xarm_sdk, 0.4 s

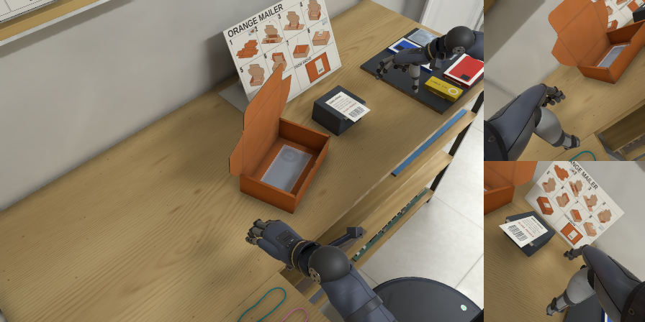R 406 -421 967, 6 0 -100, 99 -14 6, 96, tips 15 -13 123, 24 105 125, 6 107 125, -10 40 66, -22 39 59. L 507 265 965, 22 -11 -97, -88 41 -25, 84, tips 15 3 124, 21 -96 125, 4 -96 125, -13 -97 122, -28 -96 107. Base. Camera 348 742 1855, 29 -58 -76, -89 -45 0
right.set_servo_cartesian([406.1, -421.4, 966.7, 176.5, -0.3, 81.8])
right.set_gripper_position(850)
right.move_thumb(15.2, -12.6, 122.9)
right.move_index(24.0, 104.5, 124.7)
right.move_middle(6.1, 106.8, 125.3)
right.move_ring(-9.7, 39.9, 65.6)
right.move_little(-21.6, 39.4, 59.3)
left.set_servo_cartesian([506.8, 265.4, 964.8, -165.6, -0.2, -115.1])
left.set_gripper_position(743)
left.move_thumb(14.6, 2.6, 124.1)
left.move_index(21.1, -96.2, 125.3)
left.move_middle(4.3, -96.3, 125.3)
left.move_ring(-12.7, -97.1, 122.0)
left.move_little(-27.6, -95.9, 106.6)
base.move(0.0, 0.0, 0.0)

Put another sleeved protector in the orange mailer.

right.set_servo_cartesian([353.2, -506.1, 967.5, 177.4, -0.3, 79.3])
right.move_thumb(15.4, -12.9, 123.2)
right.move_index(23.3, 105.7, 124.4)
right.move_middle(6.1, 106.8, 125.4)
right.move_ring(-9.8, 39.8, 65.6)
right.move_little(-21.4, 39.4, 59.3)
left.set_servo_cartesian([506.8, 265.5, 964.5, -165.6, -0.2, -115.1])
left.set_gripper_position(748)
left.move_thumb(14.4, 2.6, 124.1)
left.move_index(21.2, -95.7, 125.9)
left.move_middle(4.3, -95.6, 125.3)
left.move_ring(-12.7, -97.2, 122.0)
left.move_little(-28.0, -97.6, 105.6)
base.move(0.1, 0.0, 0.0)
